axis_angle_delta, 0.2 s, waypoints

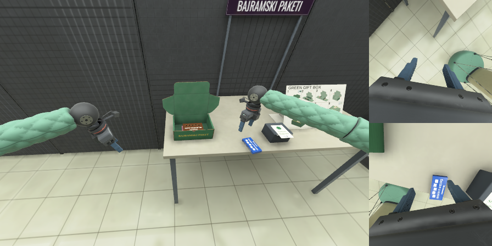R 737 -413 120, 0 0 -100, 49 -87 0, 82. L 616 282 151, 15 -22 -96, -83 -56 0, 65. Base. Camera 147 -7 642, 78 -6 -63, -7 -100 0

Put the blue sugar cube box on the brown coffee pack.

right position: -2.9 -3.3 -0.3; rotation: 0.00 0.00 -1.00 12.0; gripper: 7.9
left rotation: -1.00 0.03 0.00 0.1
base: 0.0 0.0 0.0
